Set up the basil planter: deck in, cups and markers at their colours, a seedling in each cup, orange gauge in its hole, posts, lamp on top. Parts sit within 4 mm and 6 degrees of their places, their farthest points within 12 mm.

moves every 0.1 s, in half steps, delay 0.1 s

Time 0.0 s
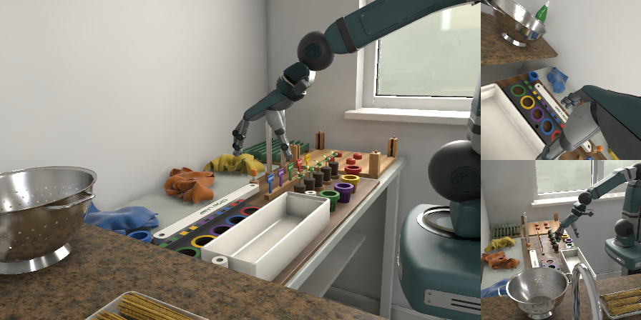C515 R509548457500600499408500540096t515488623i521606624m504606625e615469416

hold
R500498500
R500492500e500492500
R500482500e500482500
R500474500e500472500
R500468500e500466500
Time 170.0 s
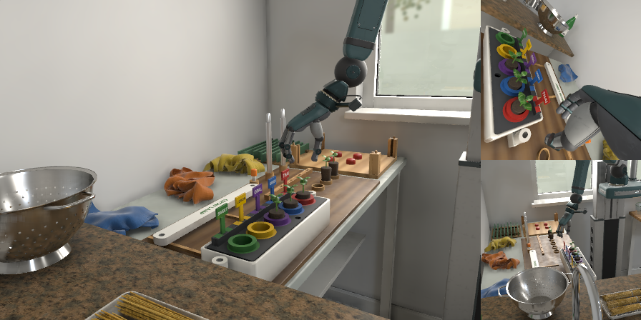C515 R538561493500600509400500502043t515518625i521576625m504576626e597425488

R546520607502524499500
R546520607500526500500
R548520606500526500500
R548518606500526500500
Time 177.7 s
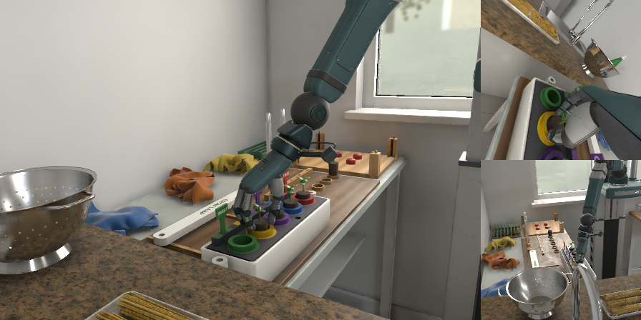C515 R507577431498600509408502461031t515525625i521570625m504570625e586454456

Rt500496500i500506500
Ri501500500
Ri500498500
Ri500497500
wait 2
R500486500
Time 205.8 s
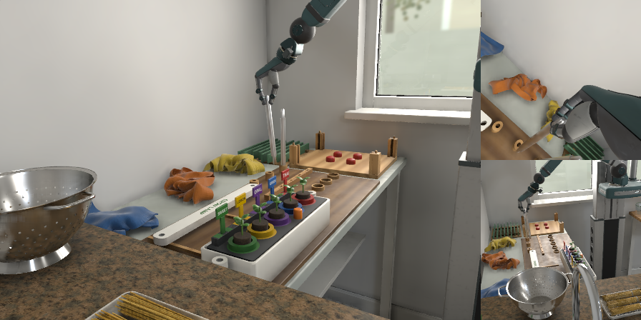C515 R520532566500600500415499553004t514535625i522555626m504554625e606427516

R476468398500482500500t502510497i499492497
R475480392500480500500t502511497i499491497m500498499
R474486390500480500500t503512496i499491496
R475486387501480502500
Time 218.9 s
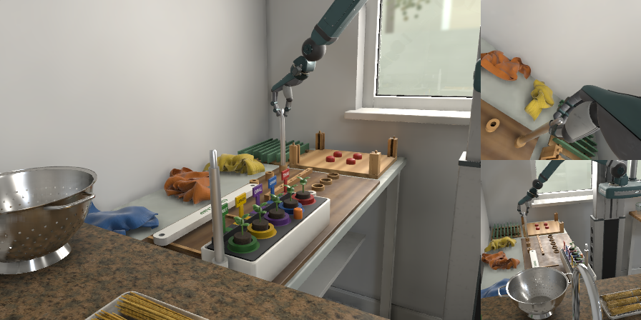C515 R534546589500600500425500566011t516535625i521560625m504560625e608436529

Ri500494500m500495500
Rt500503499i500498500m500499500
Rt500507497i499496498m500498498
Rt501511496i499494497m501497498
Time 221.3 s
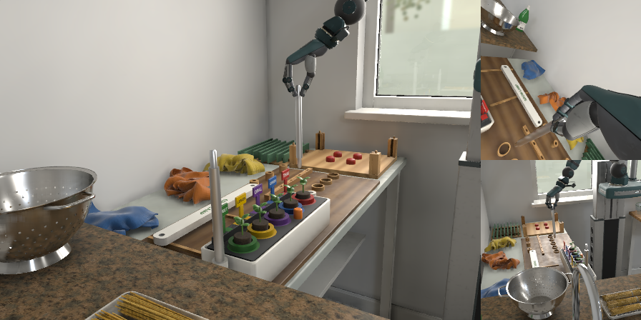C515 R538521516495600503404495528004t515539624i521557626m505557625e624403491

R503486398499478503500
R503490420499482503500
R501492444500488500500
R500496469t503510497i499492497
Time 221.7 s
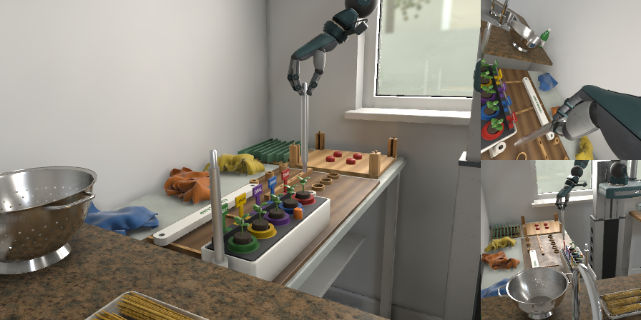C515 R539518493493600503401493510004t515539624i521557626m505557625e628400484

hold
R500500496498500501500
hold
hold
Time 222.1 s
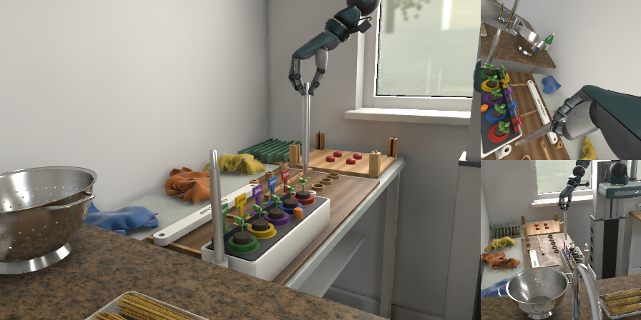C515 R539518489494600503401493508004t516538625i521557626m505556625e628400483

R506514495
R512530492500498500500
R513536491
R512534492500498500500
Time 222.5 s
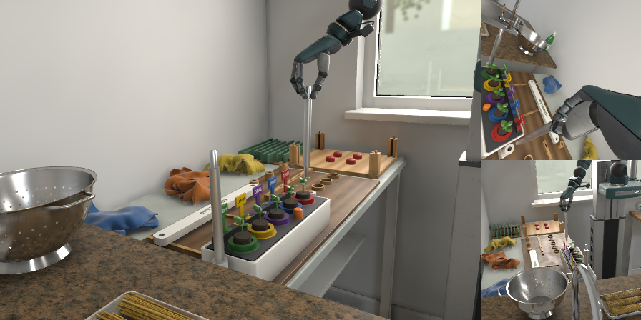C515 R541521488493600503401493507004t516538625i521557626m505556625e626401483

R509530496
R504526498t501511496i500492497m500498499
hold
R500504500
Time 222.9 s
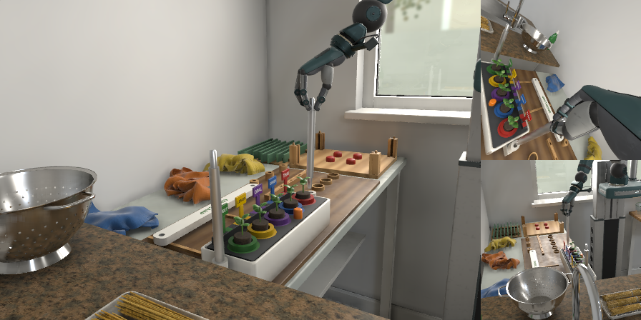C515 R542528487493600503400493507004t516538625i521557626m505556625e622403483

hold
hold
R500504500
R499508498
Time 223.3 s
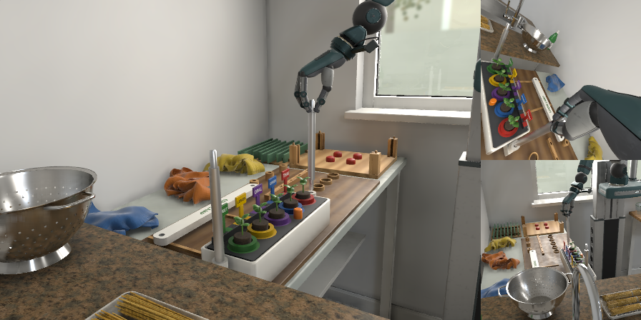C515 R542528487493600503400493507003t516539624i521557625m504557625e622403483

R499514498
R500518500
R500514500
R502512499501500497500
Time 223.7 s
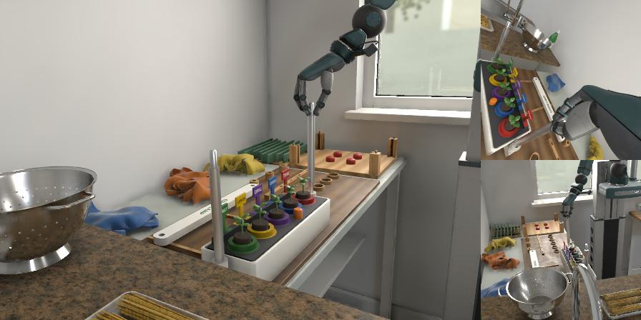C515 R542530487493600503400493507003t516539624i521557625m504556624e620404483

R502512499
hold
hold
R502504499
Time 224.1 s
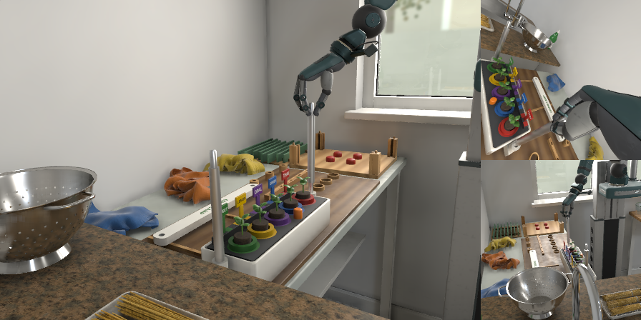C515 R542530487493600503400493506003t516539624i521556625m504556624e620404483

R501496497
R501490497
R500486500500500500500
hold
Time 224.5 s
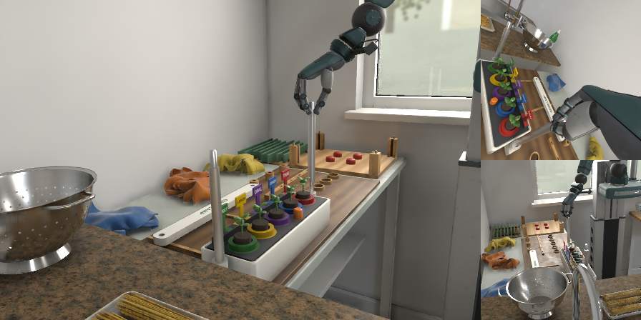C515 R542529487494600503400494506003t516539624i522557625m504557625e621404483

R500496500
hold
hold
R499502503
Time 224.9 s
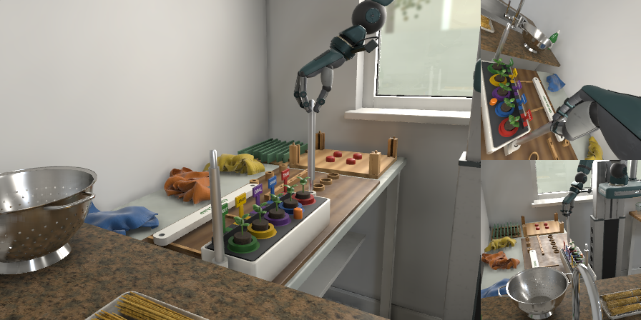C515 R542528487494600503400494506003t516539624i522557625m504557625e622403483

R498508505500502500500
R498516505
R499520503
R500512500
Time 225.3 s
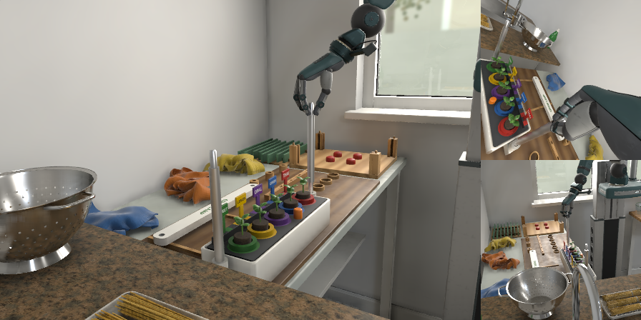C515 R542531488494600503400494507003t516539624i522557625m504557625e620404484

R502506499
hold
hold
R500506496
R499510494500498500500
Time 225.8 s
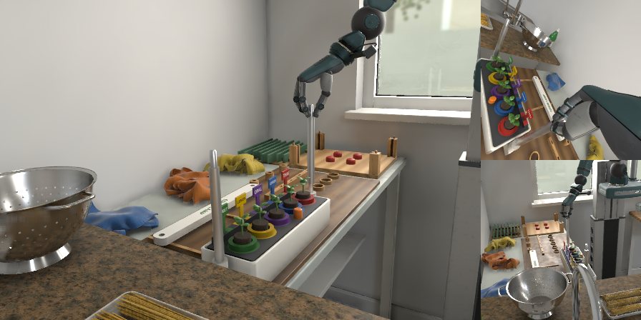C515 R542531488494600503400493507003t516539624i522557625m504556624e619405484

R501518493
R501524493t501510497m500499501
R502528495
R504530498
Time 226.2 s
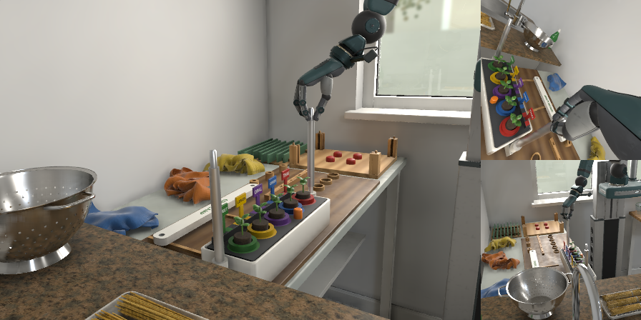C515 R542534487493600503400493506003t516539624i522557625m504556624e617406484

R504528498
R504524498
R504520498
R504516498
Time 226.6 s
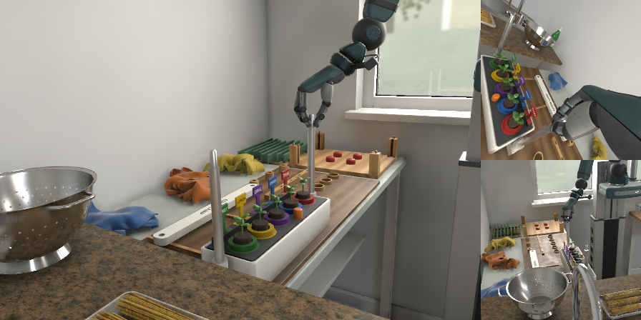C515 R542538487493600503400493506003t516538624i521556625m504556624e614408484

R504514498
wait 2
R500504500
R498496501
R498496501
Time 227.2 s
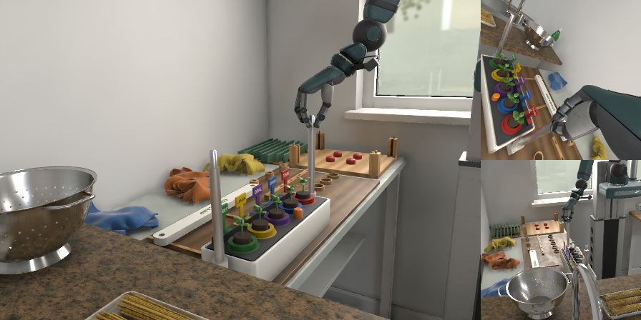C515 R542538487493600503400493506003t516539624i522557625m504556624e614408484

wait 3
Rt500508497i499494498
Rt500503499i500498499m500499500
Rt500499500i500501500m500501500
Rt500497500i500503500m500503500
Rt500495500i500505500m500506500
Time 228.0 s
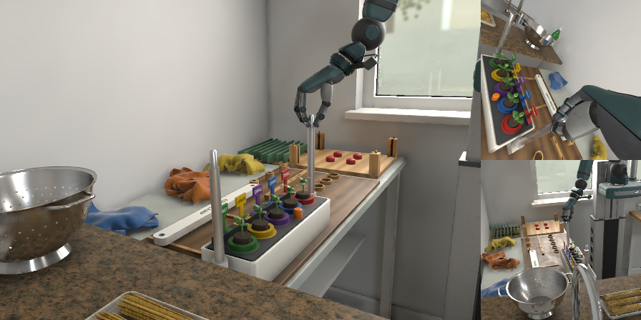C515 R542537487494600503400493506004t516538624i522557625m504557626e614408484

Rt500490500i500509500m500509500
R500500500t500493500i500506500m500506500
Ri499503500m500503500
hold
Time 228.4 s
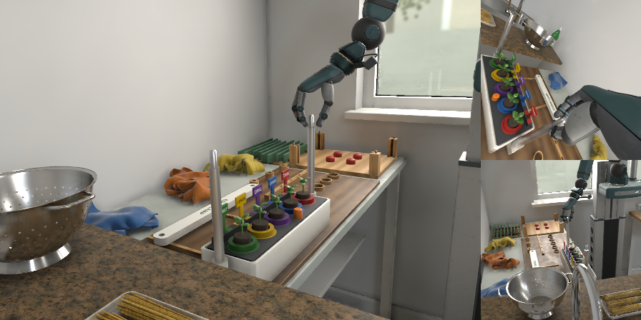C515 R542537487494600503400493506021t515530625i522565625m504565626e615408484

Rm500499500
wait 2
R500496500
R500476500
R499454503t500494500i500505500m500506500
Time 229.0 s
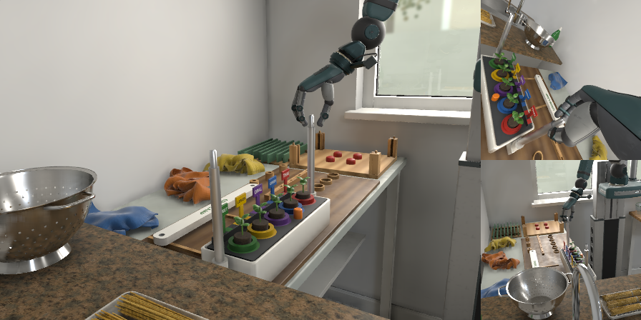C515 R542536487494600503400494506021t515529624i521565625m504565626e615408484

R502438517502502499500t500485500i500514500m500515500
R503440537502506499500
R502480562502510499500t500491500
R501528582504514498500
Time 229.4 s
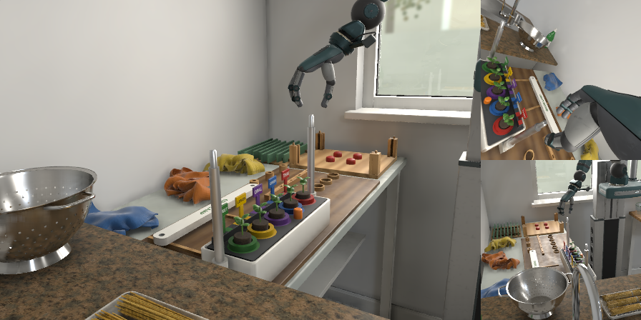C515 R542525492494600504401493509047t515516625i521578625m504578626e624402484

R500554594505516497500
R502558597505514497500
R504556598505514497500
R505554596505514497500
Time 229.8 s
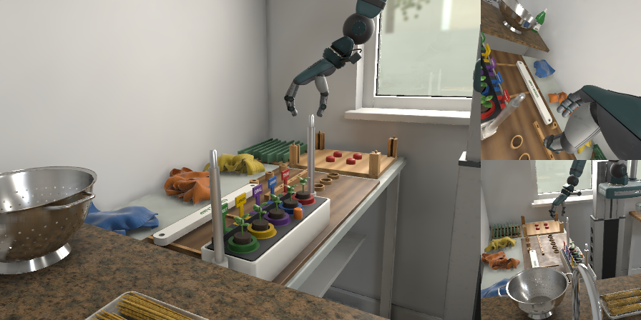C515 R542534509496600507402495518050t515514625i521579625m504580626e617407492

R503554597504514498500
R503556597505514497500
R504556598505512497500
R503556597505512497500
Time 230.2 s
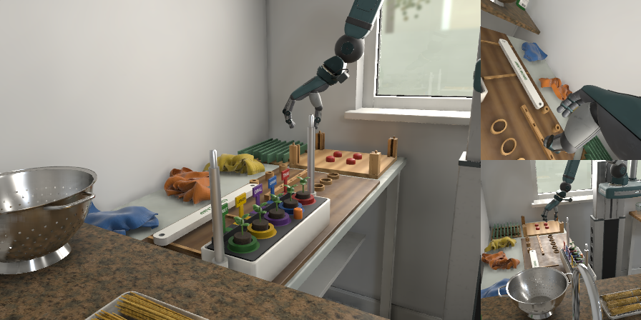C515 R543547531500599510404497529050t515514625i521579625m504580626e610416503

R503556597505512497500
R505556596505512497500
R505554596505510497500
R505554596505510497500
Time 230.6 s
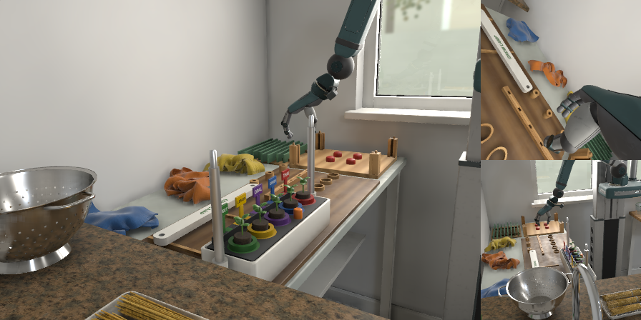C515 R544559551503599513407498537050t515514625i521579625m504580626e605427515

R503554597505510497500
R502554595504510498500
R504556594504508498500
R504554594505506497500
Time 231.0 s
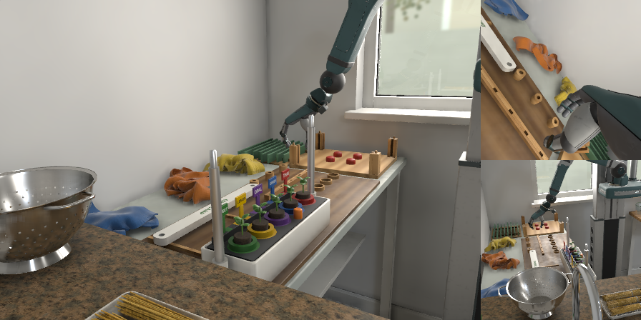C515 R544571571506599515410499543050t515514625i521579625m504580626e603441526

R504552589504506496500
R503548583503506496500
R502538566
R502524544503502501500
